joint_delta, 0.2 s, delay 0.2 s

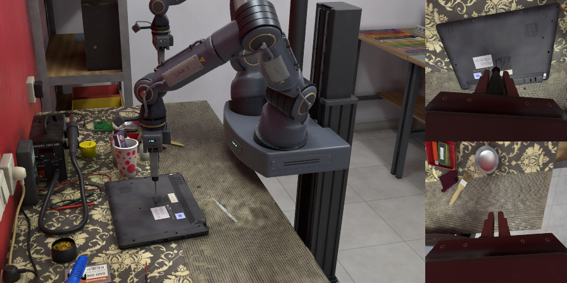R joints 0 3 -23 111 -20 59 -13, 341 -377 233, 0 0 -100, 0 -100 0, 8. L joints 30 35 34 104 -48 57 21, 454 253 132, 0 0 -100, -17 -99 0, 26. Torso joints 499. Base. Camera 588 1452 747, -22 -89 -41, -97 23 1

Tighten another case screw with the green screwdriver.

R500499500499500502500501 L429479403496561468960474 T499 B500500500
